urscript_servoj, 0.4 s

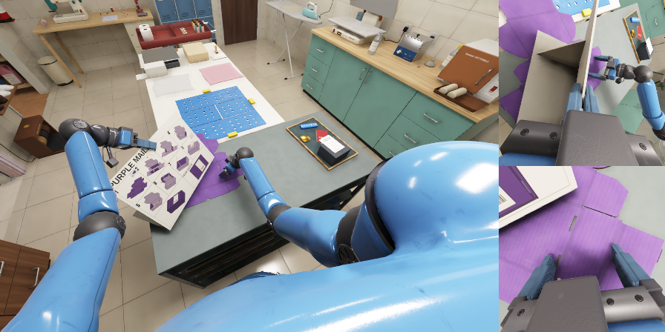R joints 1 22 70 17 -65 -34, 666 -167 20, 44 25 -86, 50 -87 1, 94. L joints 5 50 62 46 -101 -26, 714 110 279, 12 -69 -71, -60 -62 50, 7. Torso joints 760. Base. Camera 97 -30 817, 54 -25 -80, -42 -91 0
servoj([0.0166, 0.3815, 1.2140, 0.2885, -1.1386, -0.5996]) # right
rq_move(0) # right
servoj([0.0793, 0.8647, 1.0771, 0.7943, -1.7660, -0.4460]) # left
rq_move(236) # left
set_torso([0.760])
set_base([0.000, 0.000, 0.0000])

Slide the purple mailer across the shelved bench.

servoj([0.0658, 0.3084, 1.3134, 0.2992, -1.1897, -0.6385]) # right
servoj([0.0786, 0.8667, 1.0760, 0.7967, -1.7678, -0.4419]) # left
rq_move(243) # left
set_base([0.000, 0.000, -0.0003])
